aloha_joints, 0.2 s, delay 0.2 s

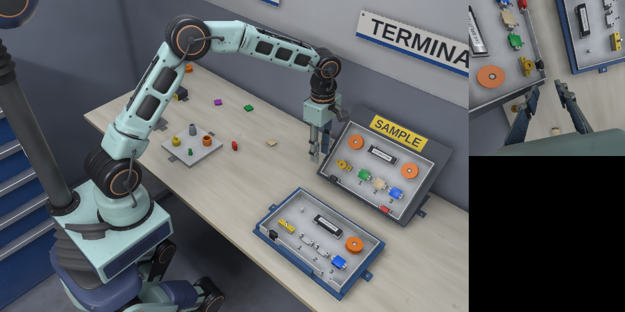R joints 3 37 -30 81 12 63 57, 546 -252 109, -1 -12 -99, -100 0 1, 41. Torso joints 253. Base. Camera -221 -679 905, 50 52 -69, 71 -70 -1
[0.060, 0.652, -0.519, 1.415, 0.216, 1.098, 0.997, 0.30, 0.253, 0.000, 0.000, 0.000]

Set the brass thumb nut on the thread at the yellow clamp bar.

[0.098, 0.883, -0.446, 0.976, 0.300, 1.324, 1.105, 0.30, 0.253, 0.000, 0.000, 0.000]
